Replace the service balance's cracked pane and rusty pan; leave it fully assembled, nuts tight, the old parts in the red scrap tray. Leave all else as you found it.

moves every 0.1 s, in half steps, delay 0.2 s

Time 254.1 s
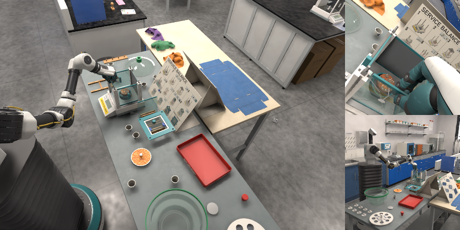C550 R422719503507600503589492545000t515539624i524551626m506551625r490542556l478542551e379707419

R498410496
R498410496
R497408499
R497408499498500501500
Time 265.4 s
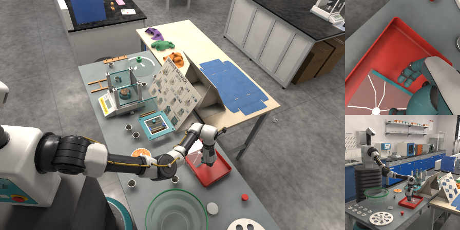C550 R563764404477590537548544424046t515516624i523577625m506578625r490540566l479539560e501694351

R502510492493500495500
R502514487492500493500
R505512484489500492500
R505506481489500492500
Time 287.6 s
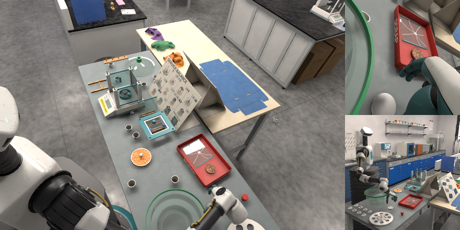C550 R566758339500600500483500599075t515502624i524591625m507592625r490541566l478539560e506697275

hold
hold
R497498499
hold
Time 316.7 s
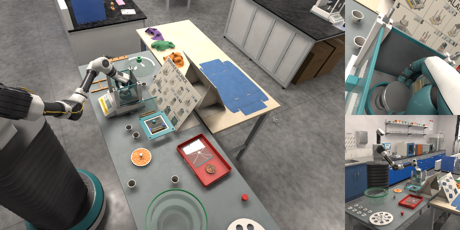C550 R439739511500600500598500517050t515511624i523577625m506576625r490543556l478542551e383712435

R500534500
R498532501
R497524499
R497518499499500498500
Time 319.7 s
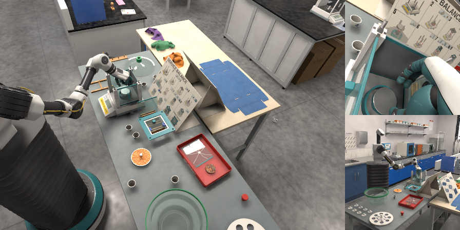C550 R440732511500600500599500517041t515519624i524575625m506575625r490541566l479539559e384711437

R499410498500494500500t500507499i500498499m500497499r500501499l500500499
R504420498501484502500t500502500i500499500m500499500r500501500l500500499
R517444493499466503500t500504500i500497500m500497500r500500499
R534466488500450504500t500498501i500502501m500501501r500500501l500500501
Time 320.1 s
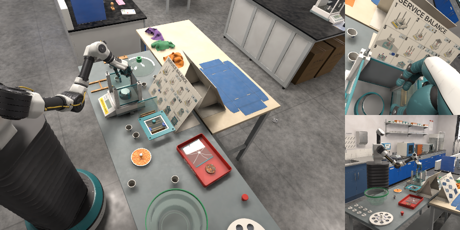C550 R440713511500600500598500518030t515524624i524569625m506569625r490540566l479539560e386704443

R554484482499438503500i500501500
R568490478498434501500
R576492476497432499500
R579496474497432499500
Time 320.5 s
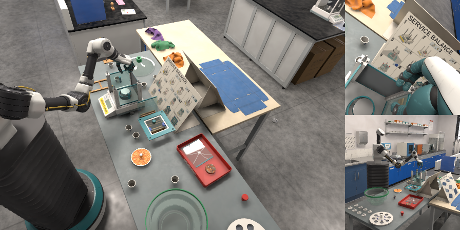C550 R446706510498600499589502546029t515525624i524569625m506569625r490540566l478539560e396703440

R578500471498434501500
R575504466498434501500
R567512460501434502500
R561522457501434502500
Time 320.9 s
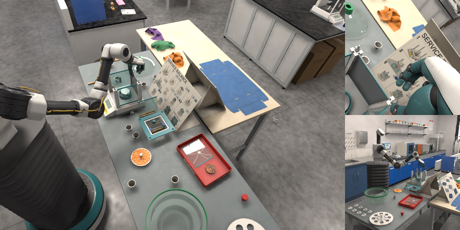C550 R462706505499600496559504581030t515524625i524569625m506569625r490541566l478539560e416700428

R550532454502434504500
R539542451502434504500
R526550451505434504500
R514558451506434503500
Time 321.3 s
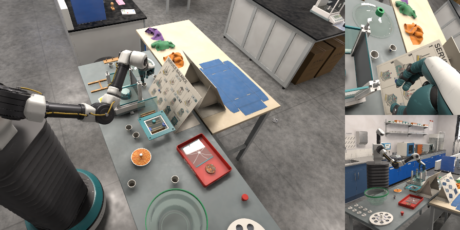C550 R474710498500600495518505598030t515524625i524569625m506569625r490541566l478539560e431693415

R503560455505438502500
R496554459506444499500
R493540472504458500500
R496520484
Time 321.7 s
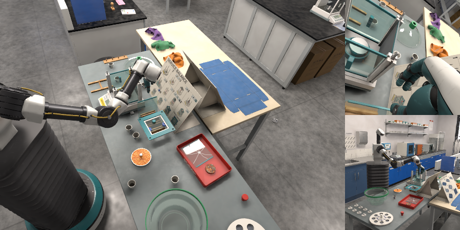C550 R478721489500600498474502596030t515524625i524569625m506569625r490541566l478539560e436689408

R495502496500494500500
hold
hold
R494520497500498500500
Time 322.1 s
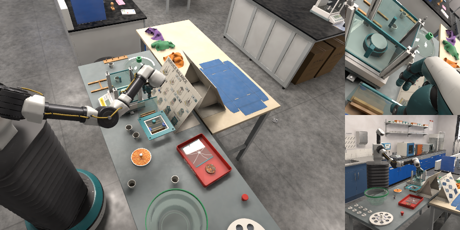C550 R478727485500600500456500590030t515524625i524569625m506569625r490541566l478539560e437688408

R493544495500496500500
R493554495
R495544496
R496536497
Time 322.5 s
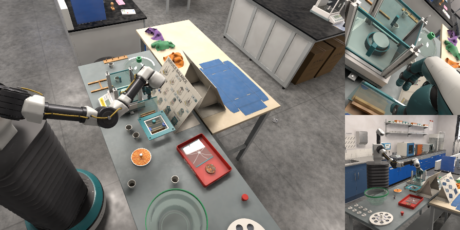C550 R478731485500600500455500589030t515524625i524569625m506569625r490541566l478539560e436690408

R495532498
R496518500
R497504499
hold
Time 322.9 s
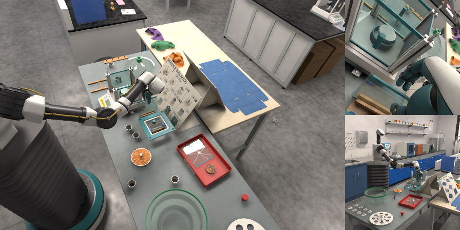C550 R477740485500600500455500589030t515524625i524569625m506569625r490541566l478539560e434692409

Rt500506500i500496500m500495500
hold
Rt500506500i500496500m500494500
Rt500505500i500496500m500494500
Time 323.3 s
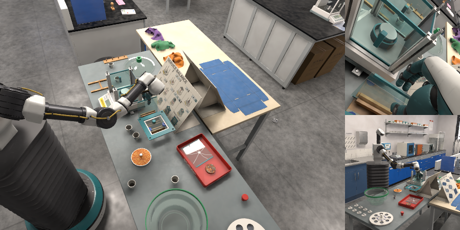C550 R477741485500600500455500589025t515527625i524567625m506567626r490541566l478539560e434692409

Rt500505500i500496500m500494500
Rt500505500i500496500m500494500
Rt500505500i500496500m500494500
Rt500505500i500496500m500494500
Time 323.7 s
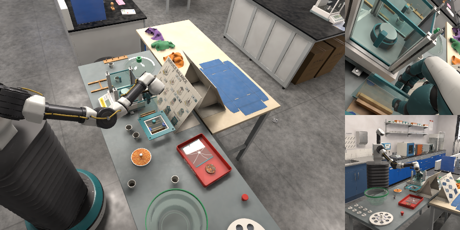C550 R477741485500600500455500589012t515533625i524562625m506559626r490541566l478539560e434692409

Rt500505500i500495500m500494500
Rt500505500i500495500
Rt500500499i500495500m500499499
Ri500495500
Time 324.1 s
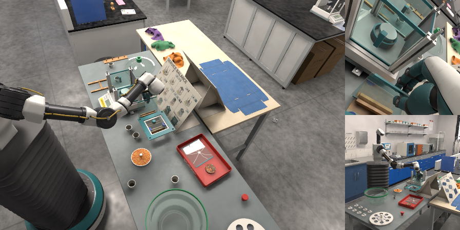C550 R477741485500600500455500589002t515538625i524557625m507554626r490541566l478539560e434692409

Rt500512496i499496498m499493496r500500499l500500499
Rt503532486i497489494m498484492r500500497l501500498
Rt506547472i495481489m497477486l501500497
Rt508548467i495477487m497474483r500500497
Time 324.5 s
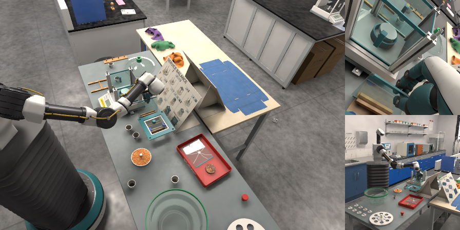C550 R477741485500600500455500589000t515539624i524553625m506553625r490541566l478539559e434692409

Rr500500497l501500497
Rt508547468
Rt508546468r499500497l500500498
Rr499500497l500500498
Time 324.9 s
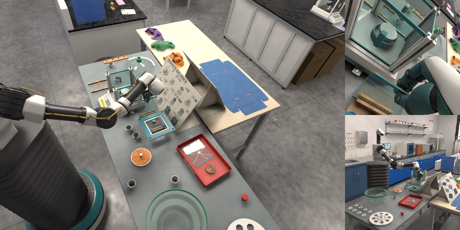C550 R477741485500600500455500589000t515542624i523553625m506553626r491540562l479539556e434692409

hold
Rr500501497l500501498
R496486497
R496470497
R496452497m497473482r500501499l500501499
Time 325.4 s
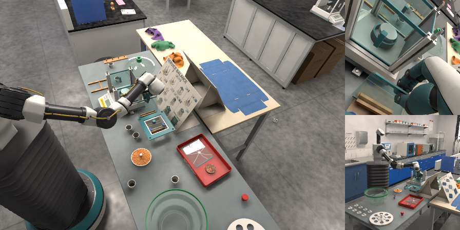C550 R477741485500600500455500589000t515542624i523553625m506553626r490540559l479540553e434692409

R496442497
R496434497
R496426497r500501499l500501499
R497434499
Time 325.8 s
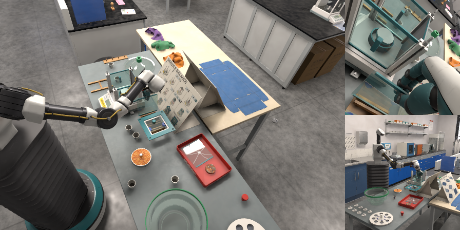C550 R477734485500600500455500589000t515541624i523553625m507553626r490542557l478541552e435691408

R497460499
hold
hold
hold
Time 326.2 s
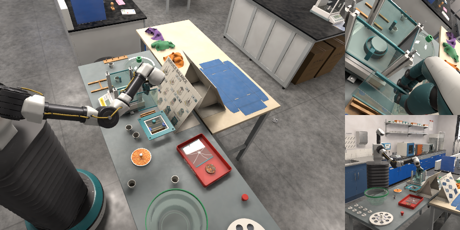C550 R477724485500600500455500589000t515541624i523553625m507552626r490542556l478542551e437687407

hold
hold
R495494498
R494494497
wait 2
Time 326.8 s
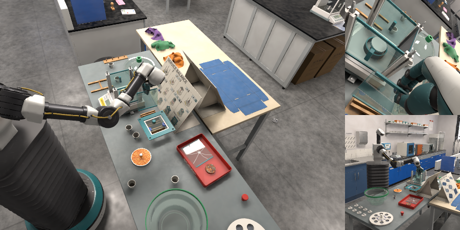C550 R477724485500600500455500589000t515541624i523553625m507552626r490542556l478542551e437687407

hold
R492480507497504499500
R486464517495508498500
R484452525492512498500
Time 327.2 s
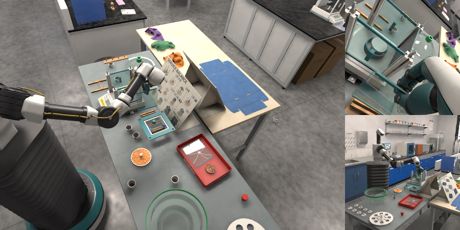C550 R477723485500600500455500589000t515541624i523553625m507552626r490542556l478542551e437687407

R483454523491512496500
R487468514
hold
R498494496500502500500
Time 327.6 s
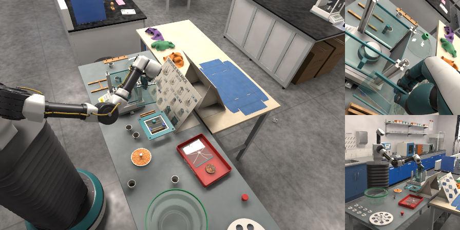C550 R475716489502600495461506592000t515541624i523553625m507552626r490542556l478542551e436687412

hold
hold
hold
Rt507546469r499501500 B499504497
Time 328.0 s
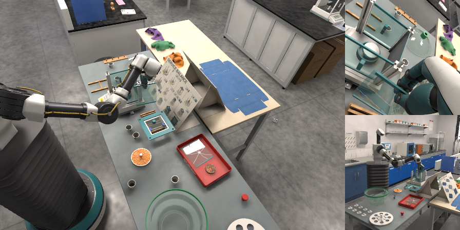C550 R475715489501600494463506593000t515541624i523553625m507552626r490542556l478542551e436687413

B498514490
B495528479
B493541469
B492549463
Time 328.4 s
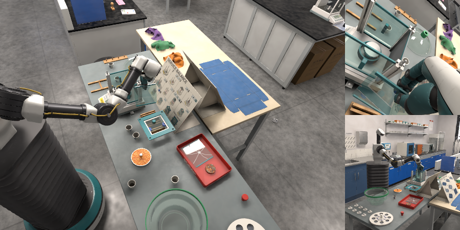C550 R474716487501600494464506593000t515541624i523553625m507552626r490543556l478542551e433687411

B492552461
B492548464
B494540470
B496528478
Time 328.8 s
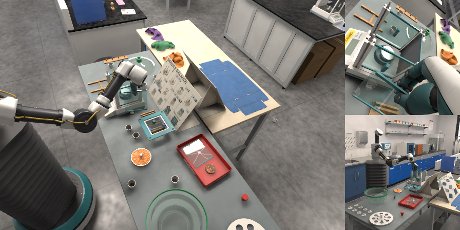C550 R460714471502600494474506596000t515541624i523553625m507552626r489543556l478542551e415687401

B498513489
hold
hold
hold
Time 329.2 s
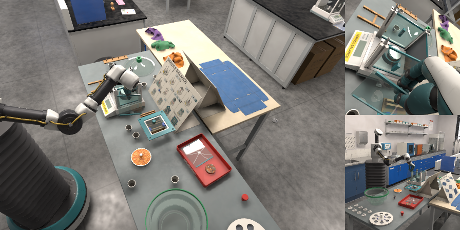C550 R454715465501600494480506598000t515541624i523553625m507552626r489543556l478542551e403687397

hold
hold
hold
hold
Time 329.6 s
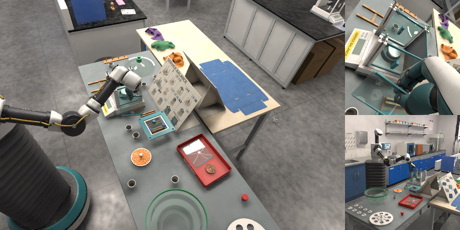C550 R456716465500600494480506598000t515541624i523553625m507552626r489543556l478542551e404687396

hold
R496470509497510499500
R491440521496518500500
R485408536496522500500
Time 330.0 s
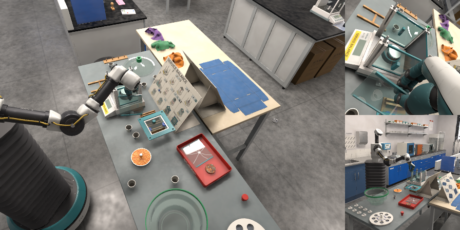C550 R456715465500600494480506598000t515541624i523553625m507552626r489543556l478542551e403687397

R482390542496520502500
R479382548497520504500
R476384548498522505500
R471392550497534506500
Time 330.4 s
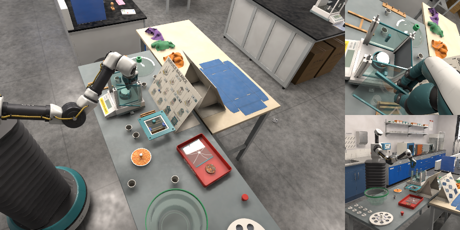C550 R453698472499600491494509599000t515541624i523553625m507552626r489543556l478542551e403683405

R464398554494548506500
R457420558496560500500
R452440561502566495500
R444466563511566487500
